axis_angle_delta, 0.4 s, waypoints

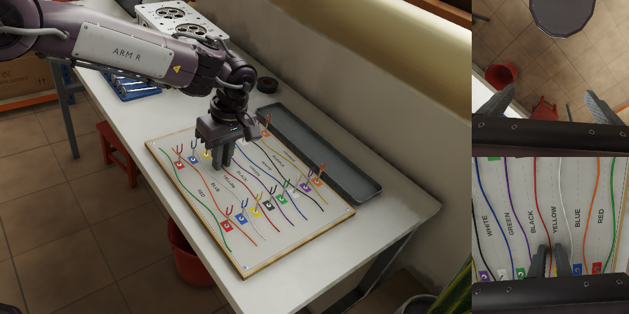R 425 -585 824, 0 0 -100, -71 71 0, 14. L 370 -62 1051, 0 0 -100, 0 100 0, 110. Camera -132 -652 1354, 74 5 -67, 18 -98 12

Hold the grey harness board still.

right position: 0.0 0.1 -0.3; rotation: 0.69 0.72 -0.03 0.1; gripper: 0.0
left position: 0.1 -0.1 0.0
